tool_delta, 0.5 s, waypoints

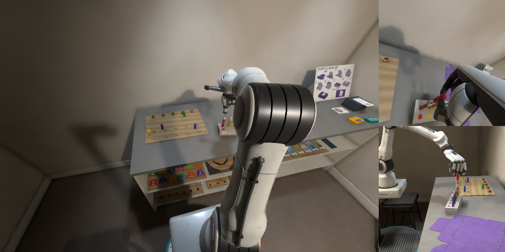R 239 529 702, 9 100 0, 44 -4 90, 4, tips 25 47 154, 26 80 157, 9 64 89, -14 61 79, -31 60 72. Base. Camera 1519, 0 69 72, 100 0 0

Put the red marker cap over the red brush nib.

R500498514500500500496t501506498i501494497m500500500r500500500l501500500 B500500500
